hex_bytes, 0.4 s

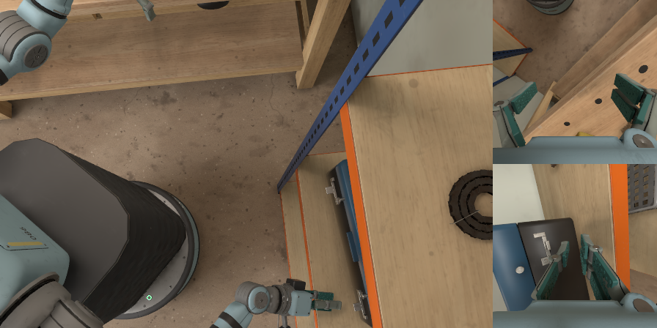R 207 1053 -162, 84 53 -13, -51 85 12, 20. L -262 838 520, 0 100 0, -78 0 63, 120. Camera 1108, 0 98 17, 100 0 0

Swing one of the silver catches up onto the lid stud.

7E26EA970800800800D5C800800800800800800000
